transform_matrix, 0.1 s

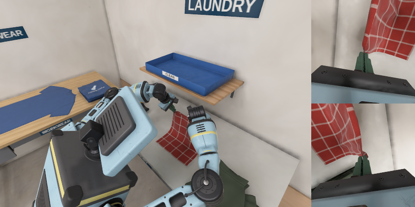R 680 -109 212, 48 11 -87, 88 -3 48, 2. L 674 128 208, 48 -9 -87, -88 -6 -47, 2. Base. Camera 124 -463 860, 46 66 -59, 80 -60 -6
right matrix: -0.031 0.876 0.481 0.680 0.993 -0.028 0.114 -0.109 0.113 0.482 -0.869 0.212; gripper: 0.002
left matrix: 0.014 -0.879 0.477 0.674 -0.994 -0.062 -0.085 0.128 0.104 -0.473 -0.875 0.208; gripper: 0.002
base: 0.000 0.000 0.000

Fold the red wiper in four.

right matrix: -0.031 0.853 0.522 0.702 0.993 -0.033 0.113 -0.109 0.114 0.522 -0.846 0.189; gripper: 0.004
left matrix: 0.016 -0.857 0.515 0.696 -0.994 -0.068 -0.084 0.129 0.107 -0.511 -0.853 0.185; gripper: 0.000
